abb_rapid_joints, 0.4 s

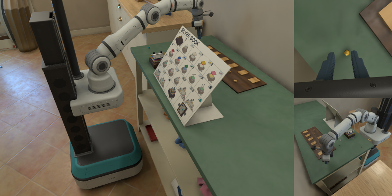R joints -17 56 40 -9 75 49, 797 185 898, 19 -11 -98, -50 -86 0, 30. Torso joints 359. Base. Camera 12 -1033 1506, 23 73 -64, 95 -31 -1
MoveAbsJ [-16.8,56.3,40.0,-9.4,75.3,48.7], vmax, fine, tool0;
g_MoveTo 29.8;
Set_torso [358.7];
Set_base [0.0,0.0,0.0];

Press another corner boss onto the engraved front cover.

MoveAbsJ [-16.8,56.4,40.4,-9.4,74.8,48.8], vmax, fine, tool0;
Set_base [0.1,0.0,0.0];
